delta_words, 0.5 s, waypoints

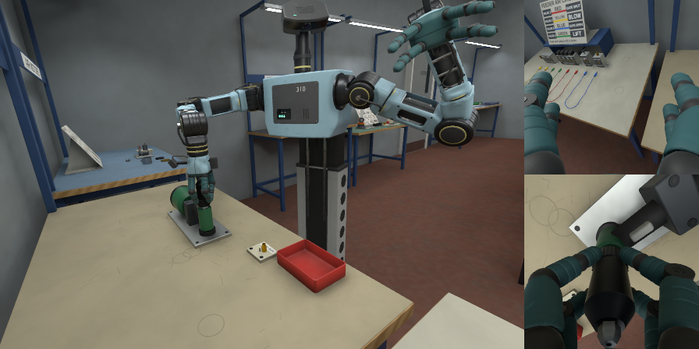R -193 270 726, 1 100 0, 7 0 100, 15, tips 19 -17 130, 19 15 130, -19 6 130, -19 -9 129. L 308 -83 488, -41 34 -85, -81 29 51, 112, tips 19 66 131, 19 -66 131, -19 -66 131, -19 66 131. Base. Camera 399, -2 27 96, 100 6 0

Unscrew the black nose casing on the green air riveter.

R down 1 tipaway 0 close 15t499511495i502480491m502489495r502510496 L left 1 tipaway 0 B500500500
